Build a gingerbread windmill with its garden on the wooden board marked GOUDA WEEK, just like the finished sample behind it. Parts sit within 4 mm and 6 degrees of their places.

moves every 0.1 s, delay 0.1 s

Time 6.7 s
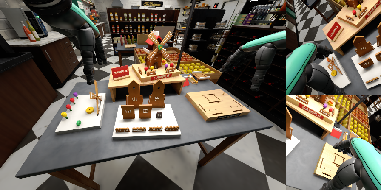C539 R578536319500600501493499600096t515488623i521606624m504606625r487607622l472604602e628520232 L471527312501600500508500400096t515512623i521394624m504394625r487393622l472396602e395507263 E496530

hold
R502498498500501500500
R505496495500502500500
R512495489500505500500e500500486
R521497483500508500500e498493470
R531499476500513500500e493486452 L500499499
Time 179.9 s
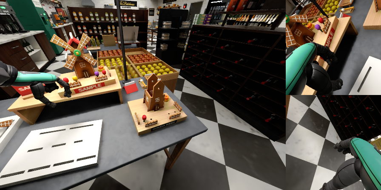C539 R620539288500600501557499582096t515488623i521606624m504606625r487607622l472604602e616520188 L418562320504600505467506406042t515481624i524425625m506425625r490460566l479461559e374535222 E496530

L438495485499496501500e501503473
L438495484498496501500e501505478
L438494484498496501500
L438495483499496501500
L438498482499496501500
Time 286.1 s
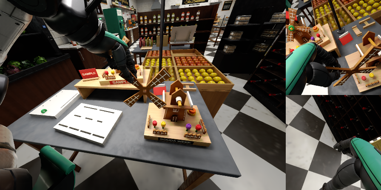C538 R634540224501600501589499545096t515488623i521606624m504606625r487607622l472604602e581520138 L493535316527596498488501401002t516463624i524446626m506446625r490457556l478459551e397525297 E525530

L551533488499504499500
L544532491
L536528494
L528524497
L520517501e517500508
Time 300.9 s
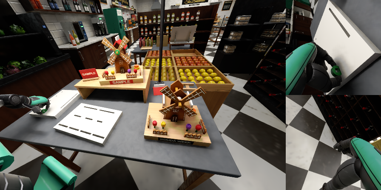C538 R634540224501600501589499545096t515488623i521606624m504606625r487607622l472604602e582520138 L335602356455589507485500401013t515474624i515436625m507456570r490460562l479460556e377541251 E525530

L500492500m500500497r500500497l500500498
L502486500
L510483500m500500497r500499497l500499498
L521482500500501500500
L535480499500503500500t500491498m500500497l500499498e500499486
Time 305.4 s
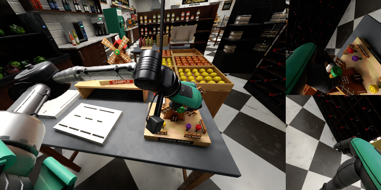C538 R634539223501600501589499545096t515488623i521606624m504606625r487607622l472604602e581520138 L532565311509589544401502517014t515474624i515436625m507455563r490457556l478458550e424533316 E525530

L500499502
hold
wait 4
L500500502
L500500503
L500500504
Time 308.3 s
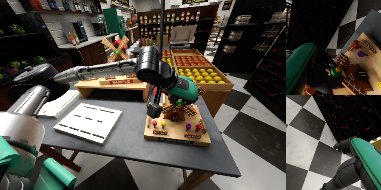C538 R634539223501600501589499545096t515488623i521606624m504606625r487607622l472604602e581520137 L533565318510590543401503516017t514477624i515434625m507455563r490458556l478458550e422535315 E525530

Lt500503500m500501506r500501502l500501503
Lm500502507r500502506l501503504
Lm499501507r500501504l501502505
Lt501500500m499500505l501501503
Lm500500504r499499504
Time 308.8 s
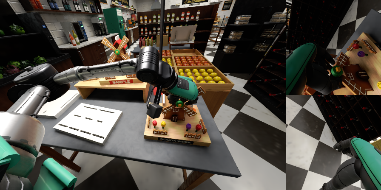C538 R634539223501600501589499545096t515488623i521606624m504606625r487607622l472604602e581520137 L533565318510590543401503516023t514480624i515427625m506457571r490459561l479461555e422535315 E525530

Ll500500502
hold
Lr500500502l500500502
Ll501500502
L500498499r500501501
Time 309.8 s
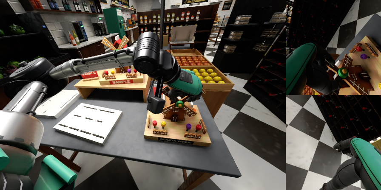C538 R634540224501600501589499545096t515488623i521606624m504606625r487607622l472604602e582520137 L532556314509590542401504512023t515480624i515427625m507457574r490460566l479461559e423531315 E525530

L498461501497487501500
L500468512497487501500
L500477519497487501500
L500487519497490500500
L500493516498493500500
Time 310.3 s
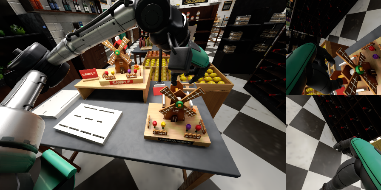C538 R634540224501600501589499545096t515488623i521606624m504606625r487607622l472604602e581520138 L531540318499593538401503490023t515480624i515427625m507457574r490460566l479461559e429522316 E525530

L500497509499496500500
hold
L500500500
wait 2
Lt500503501i501495501m499500504
Lt500513502i502486502m499496521
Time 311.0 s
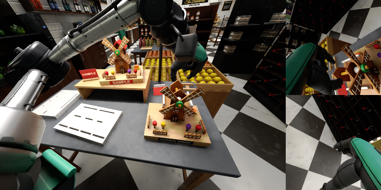C538 R634540224501600501589499545096t515488623i521606624m504606625r487607622l472604602e581520138 L531539321497593536401503485023t515480624i515427625m507457574r490460566l479461559e430521316 E525530

Lt500524501i505477501m498474543
Lt500526498i506475498m499451544
Lt500519497i506483497m500444526
Li504492498m502465506
Lm502483499
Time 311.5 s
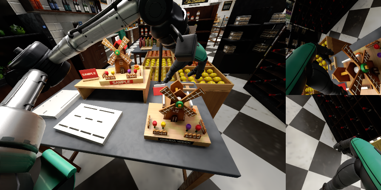C538 R634540224501600501589499545096t515488623i521606624m504606625r487607622l472604602e582520138 L531539321497593536401503485090t515509624i522397625m505411626r490460566l479461559e430521316 E525530

hold
L500499501500499500500t500498501i500503501m500504500
L499498506500498500500t500492501i500508501m500511500
L498498513499496500500t500489501i500511500m500513500
L496502524498492500500t500487501i500511500m500512500
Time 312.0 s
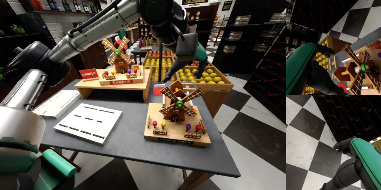C538 R634540224501600501589499545096t515488623i521606624m504606625r487607622l472604602e582520138 L531539322497593536401503484096t515511623i523397625m506398625r490460566l479461559e430521316 E525530

L495507535497488499500i500511500m500512501e497503500
L494513547496483499500i500512500m500512500e497503500
L493517555495479498500t500496498i500511500m500512500
L494523557494475497500t500491500i500511500m500512500
L496530555494472497500t500489500i500512500m500507500
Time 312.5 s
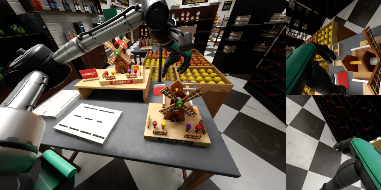C538 R634540224501600501589499545096t515488623i521606624m504606625r487607622l472604602e581520137 L529542339491595529407503464064t515497625i523417625m506419625r490460566l479461559e430523317 E525530

L498534553494470496500t500489500i500505500m500505500
L498537552495468495500t500490500i500505500m500503500
L498539550495467493500t500498500i500501500m500501500e518511505
L499539549496468493500t500497499i500505499m500504499r500500499l500500499
L498539549497469493500t500498500i500501500m500501500r501500500l500500501
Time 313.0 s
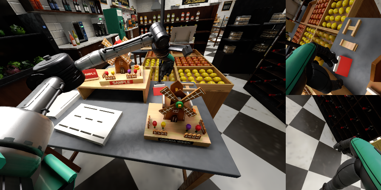C538 R634540224501600501589499545096t515488623i521606624m504606625r487607622l472604602e581520137 L527561369489599509443501418037t515481625i523429626m506430625r490460566l479461559e438529319 E525530

L498539548498471493500t500495500l500500501
L498537545499475493500t500499500i500499500r500500501
L498533540500479494500t500494499i500503499m500502499r500500499l500500499
L498528533501483496500t500498500i500501500m500501500r499500500
L499523527501488497500t500495499i500502500m500502499r500500499
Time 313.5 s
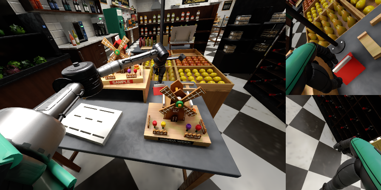C538 R634539224501600501589499545096t515488623i521606624m504606625r487607622l472604602e581520137 L526581393498600499488499401031t515477624i523431625m506431625r490460566l479461560e452537321 E525530

L500517519501491497500t500500501i500498500m500498500r500500501
L500513512501494498500t500501500l500500501
L501507506501497499500
Lt500501500
hold
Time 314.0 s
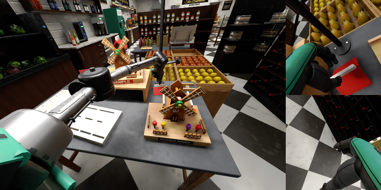C538 R634540224501600501589499545096t515488623i521606624m504606625r487607622l472604602e581520137 L525590402502600499503499400030t515475624i523431625m506431625r490460566l478461560e461541320 E525530

hold
L501507499t500497500i500501500m500502500
L502515499501500500500t500495500i500503500m500504500
L502518499t500495500e502505500
L501515500t500496500i500503500m500504500
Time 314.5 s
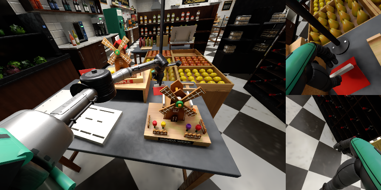C538 R634540224501600501589499545096t515488623i521606624m504606625r487607622l472604602e582520138 L526594402502600500503500400025t515472624i523432625m506433625r490460566l478461560e462542320 E525530

L500508500t500496500i500503500m500504500
Lt500496500i500503500m500504500
Lt500496500i500503500m500504500
Lt500496500i500503500m500504500
Lt500496500i500504500m500504500
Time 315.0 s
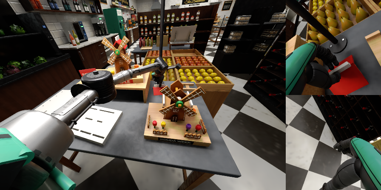C538 R634540224501600501589499545096t515488623i521606624m504606625r487607622l472604602e582520138 L526597402502600501503500400014t515466624i523437625m506439625r490460566l478461560e462544320 E525530

Lt500496500i500504500m500504500
Lt500496500i500504500m500504500
Lt499500500i500504500m500505500
Lt500501500i500504501m500499500
Li500504500
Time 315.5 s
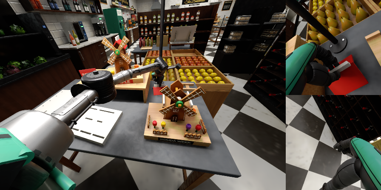C538 R634540224501600501589499545096t515488623i521606624m504606625r487607622l472604602e582520138 L526597402502600501503500400006t515464625i524443625m506444626r490460566l478461560e462543320 E525530

Li500506500
Lt500492498i499503499m500505499r500500499l501500499
Lt501485495i499505497m500508497r500500497l501500497
Lt502480493i498507496m499509496
L500498500i498508496r500500497l501500497
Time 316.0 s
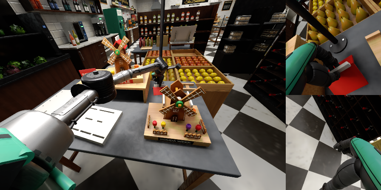C538 R634540224501600501589499545096t515488623i521606624m504606625r487607622l472604602e581520138 L526597402502600500503500400004t515463624i524445625m507445625r490460564l479461558e462543320 E525530

L500490499500501500500r500500497l501500497
L500480498500504500500r500500497
L502469492500510500500r500500497l500500498
L504461486500516500500r500500497l500500498
L507452478500523500500
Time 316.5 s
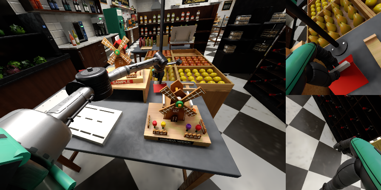C538 R634540224501600501589499545096t515488623i521606624m504606625r487607622l472604602e581520137 L527588399502600501493501400003t515463624i523444625m506445625r490460560l479461554e459541320 E525530

L509446473500529500500r500499498l500499498e474479501
L510445469499534500500
L510448468499536500500
L509453468499536500500t501483494r499499499l500499499
L509455469499536500500
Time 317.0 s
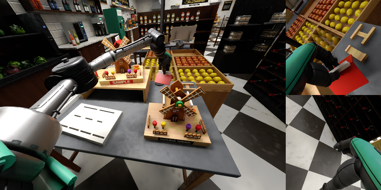C538 R634540224501600501589499545096t515488623i521606624m504606625r487607622l472604602e582520138 L531563386502600500447501415003t515462624i523444625m506445625r491459558l479460552e447532321 E525530

L508459468499537500500
L507462465499537500500r500499499l500499499
L505470456499536500500e499493499
L505477447499536500500e496496499
L504484443499532500500e496500500
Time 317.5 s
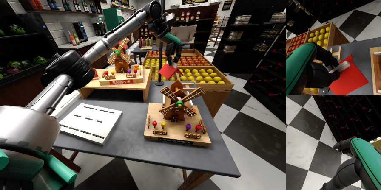C538 R634540224501600501589499545096t515488623i521606624m504606625r487607622l472604602e581520137 L535542365501600500404501471003t515462624i523444625m506445625r490458556l478458551e446528320 E525530

L503490444499528500500e495503500
L502494451499522500500
L502498459498516500500
L501501471498511500500
L501503482499507500500
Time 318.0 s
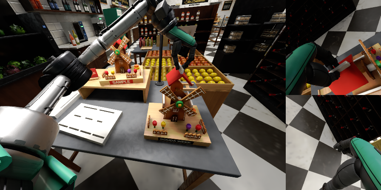C538 R634539224501600501589499545096t515488623i521606624m504606625r487607622l472604602e581520138 L536538340501600499401501512003t515462624i523444625m506445625r490458556l478458550e443529320 E525530

L500502491499504500500
hold
hold
hold
L500500499
L499501498501501500500
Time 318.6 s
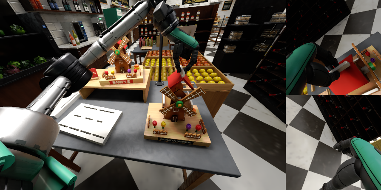C538 R634539224501600501589499545096t515488623i521606624m504606625r487607622l472604602e581520137 L536539337501600499401502517003t515462624i523444625m506445625r490458556l478458550e443530320 E525530

L498502497
L498503497501501499500
L498503497501501499500
L499503498
L500503499
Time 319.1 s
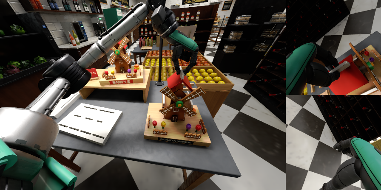C538 R634539224501600501589499545096t515488623i521606624m504606625r487607622l472604602e581520138 L535540336502600500402502518003t515462624i523444625m506445625r490458556l478458550e441531320 E525530

L500504500
L500505500
L500505500
L500505500
L500505500
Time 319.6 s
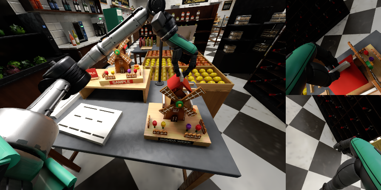C538 R634539224501600501589499545096t515488623i521606624m504606625r487607622l472604602e581520137 L535543335502600500402502518003t515462624i523444625m506445625r490458556l478458550e440533320 E525530

L500505499
L500505499
L500505500
L500506500
L499506500
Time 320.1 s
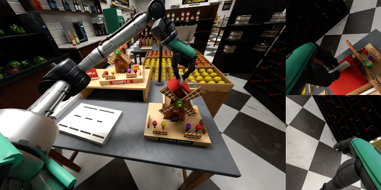C538 R634539224501600501589499545096t515488623i521606624m504606625r487607622l472604602e581520138 L535546335502600500402502518003t515462624i523444625m506445625r490458556l478458550e440534320 E525530

L499505499m500509496r500499500
L500505499
L500505500
L500504500
hold
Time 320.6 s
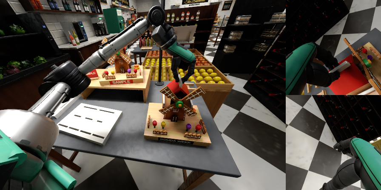C538 R634539224501600501589499545096t515488623i521606624m504606625r487607622l472604602e581520138 L535549335502600500402502518003t515463624i523445625m506445625r490457556l478458550e439536320 E525530

hold
L500499500
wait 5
L500500500t500491497i499504499m500504498
Lt500499500i500501500m500501500
Lt500501500i500499500m500499500
Lt500501500i500499500m500498500
Lt500502500i500498500m500498500
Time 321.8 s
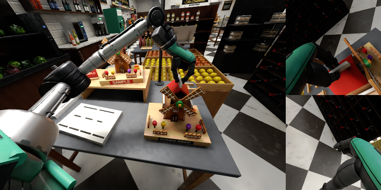C538 R634539224501600501589499545096t515488623i521606624m504606625r487607622l472604602e581520138 L535549335502600500402502518005t515464625i523444626m506444625r490457556l478458550e439536320 E525530

Lt500502500i500497500m500497500
Lt500505500i500494500m500494500r500502503l500501503
Li500496500r500503504
Li500497500r500502507l501502506
Ll500501503
Lr500500504
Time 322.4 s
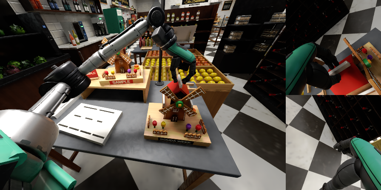C538 R634539224501600501589499545096t515488623i521606624m504606625r487607622l472604602e581520138 L535549335502600500402502518018t515470625i523437626m507437625r490460561l478460554e439536320 E525530

Ll500500502
Lr500500502
hold
Ll501500502
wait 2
L500492500
L499484500
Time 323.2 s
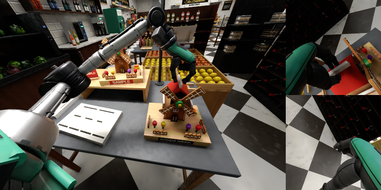C538 R634539224501600501589499545096t515488623i521606624m504606625r487607622l472604602e581520138 L535549335502600500402502518018t515470625i523437626m507437625r490460566l479460559e439536320 E525530

L495479498500498500500
L488480496500494500500
L477479492500489500500
L466479487500483501500
L456481483500477501500
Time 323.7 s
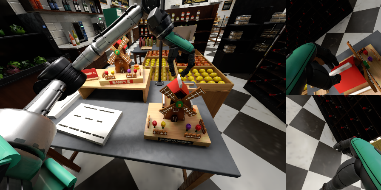C538 R634540224501600501589499545096t515488623i521606624m504606625r487607622l472604602e581520137 L530540333502600501401502510018t515470625i523437626m507437625r490460566l479460559e435532319 E525530

L450484480499472500500
L448486478499472500500e449491476
L448487478499474500500
L451490479498478501500
L456492481498482501500
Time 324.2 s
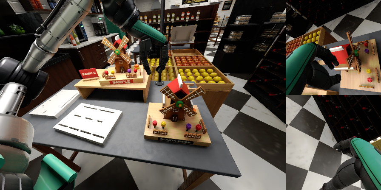C538 R634539223501600501589499545096t515488623i521606624m504606625r487607622l472604602e582520138 L505532323502600501406502465018t515470625i523437626m507437625r490460566l479460559e410528309 E525530

L464494484499486501500
L470496487499490501500
L478498491499493500500
L485499494499496500500
L493500497
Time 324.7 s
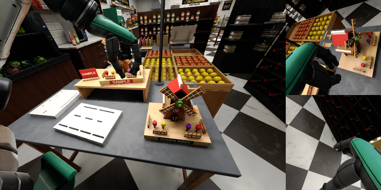C538 R634539223501600501589499545096t515488623i521606624m504606625r487607622l472604602e582520138 L487529315502600500418502443018t515470625i523437626m507437625r490460566l479460559e396529297 E525530

L498500499500499501500
hold
hold
Lt500502500i500498500m500498500
Lt500507500i500492500m500492500
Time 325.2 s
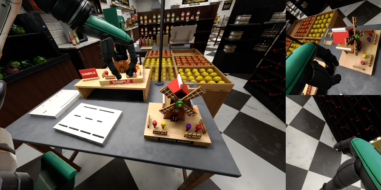C538 R634539223501600501589499545096t515488623i521606624m504606625r487607622l472604602e581520137 L485529314501600500419501441018t515470625i523437626m507437625r490460566l479460559e395529296 E525530

Lt500513500i500487500m500487500
Lt500516500i500484500m500484500
Lt500517500i500483500m500483500
Lt500518500i500483500m500483500
Lt500518500i500483500m500483500
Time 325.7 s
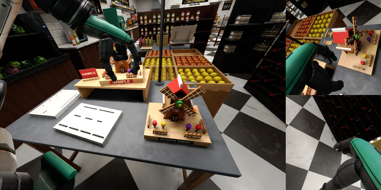C538 R634539223501600501589499545096t515488623i521606624m504606625r487607622l472604602e581520137 L485529314501600500419501441055t515488625i523418626m507418625r490460566l479460559e395529296 E525530

Lt501517499i500484499m500483500
Lt501512498i500488499m500487500
hold
hold
hold
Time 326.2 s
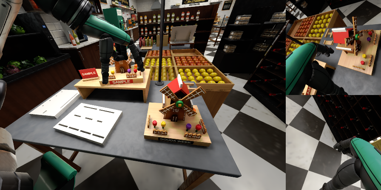C538 R634539223501600501589499545096t515488623i521606624m504606625r487607622l472604602e581520137 L486529314501600500419501441096t515511623i524395625m507394626r490460566l479460559e395529296 E525530

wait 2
L504498502500502500500t500496501i500506501m500506500
L511496505500504500500t500490501i500511500m500511499
L522498509500507500500t499488501i500510500m500511500
L532502514500511500500t499488500i500506499m500511500
L543506519500518500500t500489500i500507499m500512500
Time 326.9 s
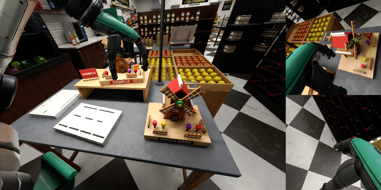C538 R634539223501600501589499545096t515488623i521606624m504606625r487607622l472604602e582520138 L492529317501600500415501448079t515500625i523408626m507405625r490460566l479460559e399528300 E525530

L551508521500525499500t500489500i500511500m500512500e538500528
L555512522500529499500t500488500i500511500m500512500
L554514522501529499500t500490500i500512500m500512500
L550516520501526499500t500490500i500512500m500512500
L545516518500522499500t500491500i500505500m500505500
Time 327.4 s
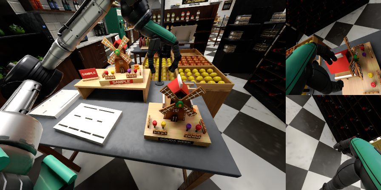C538 R634539223501600501589499545096t515488623i521606624m504606625r487607622l472604602e581520137 L518534328501600499400501491044t515483625i523424626m507425625r490460566l479460559e421529314 E525530

L537515515500516499500t500497500i500505500m500504500
L530513512501511499500t500497500
L521510509501508499500t500497499i500504499m500503499
L513508505501505499500t500498500i500501500m500501500
L506505503
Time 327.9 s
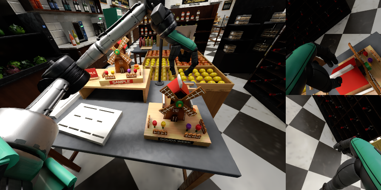C538 R634539223501600501589499545096t515488623i521606624m504606625r487607622l472604602e581520137 L535541335501600498401501516029t515476624i523432625m507431625r490460566l479460559e440532320 E525530

L502502501500501499500
hold
hold
L501507500t500497500i500503500m500503500
L501515500500501500500t500495500i500506500m500505500
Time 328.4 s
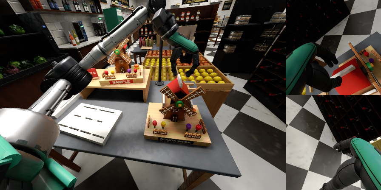C538 R634539223501600501589499545096t515488623i521606624m504606625r487607622l472604602e581520137 L536542335502600498401502517030t515476625i523431626m507431625r490460566l479460559e441533320 E525530

L501519500t500494500m500505500
L500516500t500495500i500506500m500506500e494504499
L500509500t500495500i500506500m500506500e495501499
L499502499t500495500i500506500m500506500
Lt500495500i500506500m500506500
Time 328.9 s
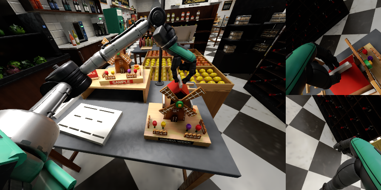C538 R634540224501600501589499545096t515488623i521606624m504606625r487607622l472604602e582520137 L536549335502600498402502518012t515468625i523441626m507440626r490460566l479460559e440536320 E525530

Lt500500499i500506500m500506500
Li500506500m500506500
Lt500494499i500502499m500502499
L500500500t501486497i499504498m499503498r500500498l500500498
Lt502480494i498506496m499505496r500500497
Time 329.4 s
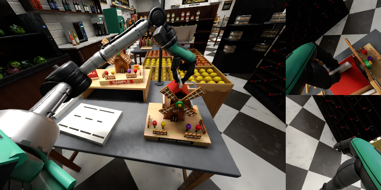C538 R634540224501600501589499545096t515488623i521606624m504606625r487607622l472604602e581520138 L536549335502600498402502518005t515466625i524446626m507446626r490460566l479460559e440536320 E525530

Lt502481493i498508496m499507496r500500497l501500497
Li498510496m499508495r500500497
Lt502483494r500500497l501500498
Lr500500497l500500498
Lm500508496r500500497l500500498
